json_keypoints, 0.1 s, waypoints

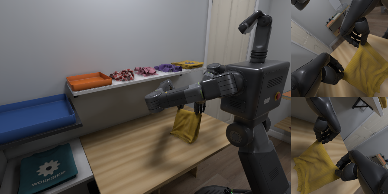R 287 64 979, 2 -3 -100, 72 -69 3, 1, tips 16 38 125, 22 54 126, 4 53 127, -13 47 122, -28 48 109. L 413 100 979, 2 -3 -100, 13 99 -3, 0, tips 16 -39 123, 22 -53 126, 4 -50 125, -13 -47 122, -27 -49 109. Base. Camera -410 877 1493, 81 -47 -35, -52 -85 -5
{"right": {"points": [285.3, 66.9, 1099.2, 279.7, 71.0, 978.9, 294.7, 56.7, 979.5], "thumb": [15.9, 37.6, 124.6], "index": [22.1, 54.1, 126.3], "middle": [4.3, 52.5, 126.8], "ring": [-12.7, 47.4, 121.9], "little": [-28.0, 48.5, 109.1]}, "left": {"points": [410.1, 104.5, 1099.3, 414.3, 110.3, 979.0, 411.6, 90.5, 979.7], "thumb": [16.1, -39.3, 123.3], "index": [22.1, -53.2, 125.9], "middle": [3.7, -49.6, 125.2], "ring": [-12.8, -47.0, 121.8], "little": [-27.1, -48.5, 109.0]}, "base": [0.0, 0.0, 0.000]}

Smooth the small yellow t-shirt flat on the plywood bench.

{"right": {"points": [276.4, 56.9, 1175.3, 273.5, 52.1, 1055.0, 290.5, 41.7, 1056.7], "thumb": [16.8, 56.5, 117.2], "index": [20.5, 42.4, 121.8], "middle": [4.7, 44.7, 123.2], "ring": [-12.6, 47.7, 121.8]}, "left": {"points": [391.3, 121.5, 1174.2, 397.4, 120.6, 1053.9, 399.0, 100.7, 1055.8], "thumb": [17.0, -54.1, 117.6], "index": [20.4, -41.8, 121.4], "middle": [4.2, -45.3, 123.0], "ring": [-12.8, -46.9, 121.8], "little": [-27.0, -48.5, 109.0]}, "base": [-0.3, 0.1, 0.000]}
